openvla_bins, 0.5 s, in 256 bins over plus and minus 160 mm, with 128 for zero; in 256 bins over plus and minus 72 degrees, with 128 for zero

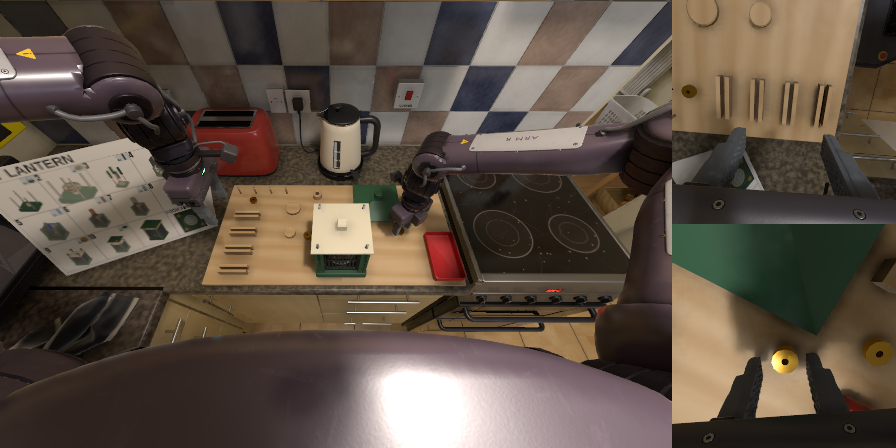R 202 12 689, 0 54 84, 84 -45 29, 38. L -271 -41 507, 0 53 85, 0 85 -53, 66. Base. Head 0 57. Camera 629, 0 -54 -84

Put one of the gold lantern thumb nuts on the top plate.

128 134 137 128 128 128 44 128 128 128 128 128 128 153 128 128 128 128 128
